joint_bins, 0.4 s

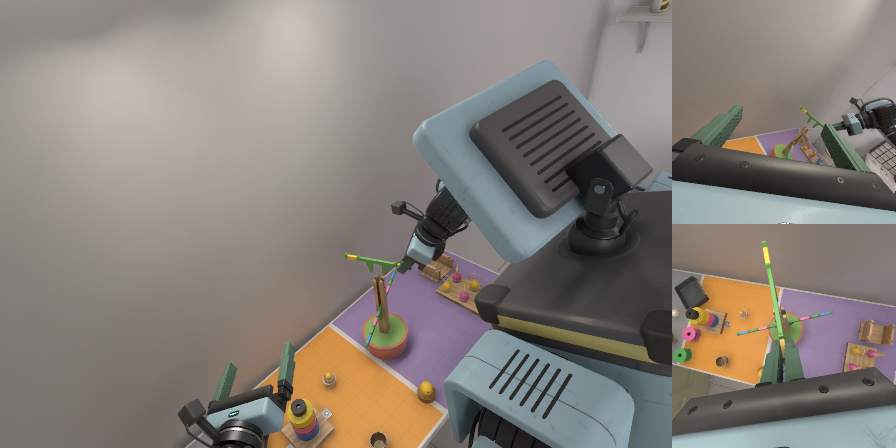R joints 123 16 -85 117 -108 88 77, 442 25 312, 47 17 -86, 40 -92 4, 5. L joints 15 50 45 116 -62 65 -20, 428 419 396, 70 -71 -7, -65 -68 34, 110. Torso joints 440. Base. Camera -16 535 951, 65 -49 -58, -68 -72 -16

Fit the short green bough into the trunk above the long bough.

125 130 126 129 125 125 124 0 128 128 128 128 128 128 128 255 128 128 128 128
